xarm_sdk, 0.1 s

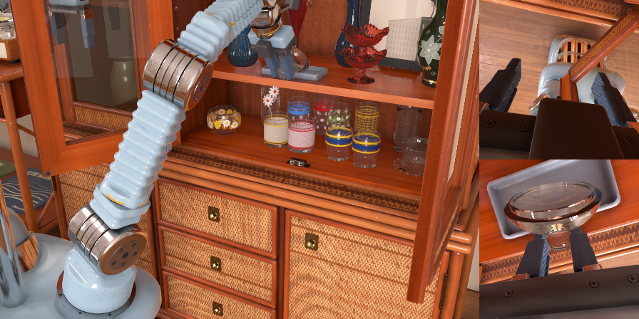R 565 -329 854, 48 -6 -87, -12 -99 0, 29. L 425 202 905, 0 0 -100, 0 -100 0, 94. Camera -570 -865 1190, 79 46 -41, 50 -87 -2
right.set_servo_cartesian([565.2, -328.5, 854.2, 179.8, -29.2, -6.5])
right.set_gripper_position(263)
left.set_servo_cartesian([424.9, 202.3, 904.5, -180.0, 0.1, 0.0])
left.set_gripper_position(850)

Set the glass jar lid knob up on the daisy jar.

right.set_servo_cartesian([564.0, -328.4, 858.3, 180.2, -30.2, -6.7])
right.set_gripper_position(11)
left.set_servo_cartesian([425.0, 202.2, 904.5, -180.0, 0.0, 0.0])
